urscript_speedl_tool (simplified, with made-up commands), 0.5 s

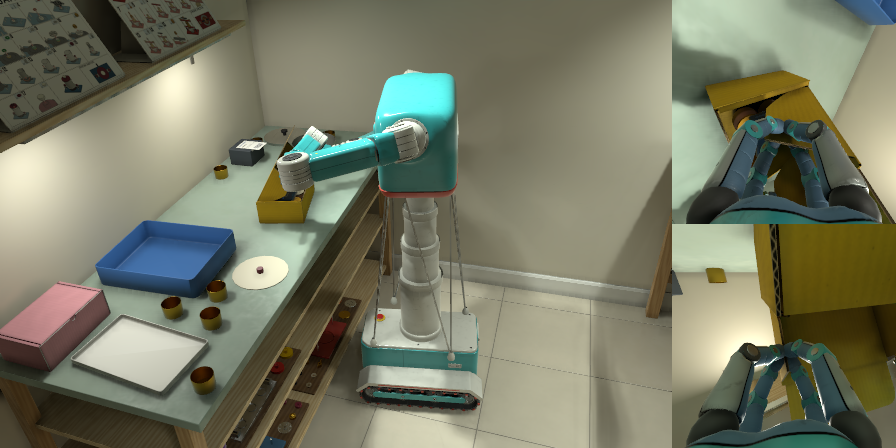R -209 941 2036, -99 8 -11, 1 -75 -67, 3, tips 0 -7 121, 8 0 122, 0 10 123, -8 0 123. L -251 922 1812, -56 80 21, -71 -34 -62, 2, tips 0 7 122, 7 0 122, 0 -9 123, -9 0 122. Base. Camera 1084, -4 52 85, 100 8 0

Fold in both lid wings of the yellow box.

right: speedl(in_tool([0.016, -0.011, -0.004, -0.10, -0.13, -0.01]), a=5)
right: rq_move(255)
right: set_thumb([0.000, 0.000, 0.000])
right: set_index([0.000, 0.000, 0.000])
right: set_middle([0.000, 0.000, -0.002])
right: set_ring([-0.002, 0.002, 0.000])
left: speedl(in_tool([0.012, -0.015, 0.008, -0.10, -0.11, -0.02]), a=5)
left: rq_move(255)
left: set_thumb([0.000, 0.000, 0.000])
left: set_index([0.000, 0.002, -0.002])
left: set_middle([0.000, 0.000, 0.000])
left: set_ring([0.000, 0.002, 0.000])
set_base([0.000, 0.000, 0.000])
